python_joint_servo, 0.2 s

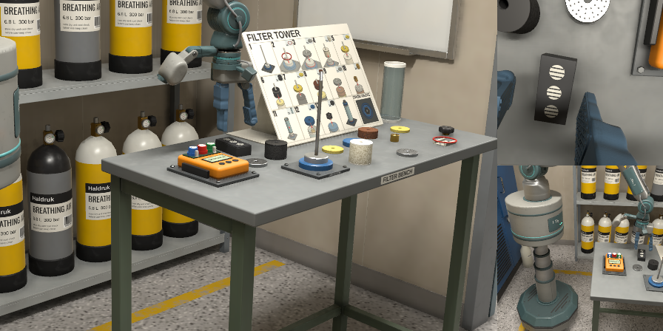R joints -10 63 82 0 35 -90, 648 107 69, -1 0 -100, -99 -17 1, 62. Torso joints 333. Base. Camera -14 -1642 511, 37 89 -28, 93 -37 4
arm.servo_j([-0.172, 1.102, 1.438, -0.006, 0.606, -1.563])
arm.gripper.move(0.062)
torso.move(0.333)
base.move(0.000, 0.000, 0.000)

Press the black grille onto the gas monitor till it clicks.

arm.servo_j([-0.180, 1.141, 1.394, -0.002, 0.605, -1.663])
